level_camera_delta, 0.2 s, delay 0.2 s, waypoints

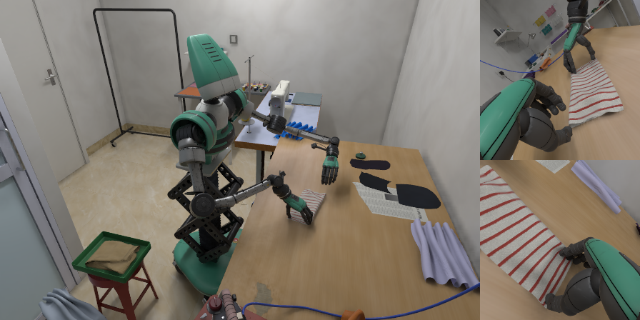R 250 915 1035, 2 100 0, 96 -2 -27, 71, tips 15 16 124, 21 102 125, 4 104 126, -13 102 122, -27 97 106. L 423 868 1250, -15 91 -40, 30 42 85, 27, tips 15 -27 124, 21 -69 125, 4 -70 125, -12 -69 122, -28 -71 109. Base. Camera 1731, -1 51 86, 100 1 0

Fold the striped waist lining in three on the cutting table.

R500501499500499499501t501499501i500502499m500500500r500500500l500501499 L453501488523512490490t500490497i500507498m500504499r500500500l500500500 B500500500
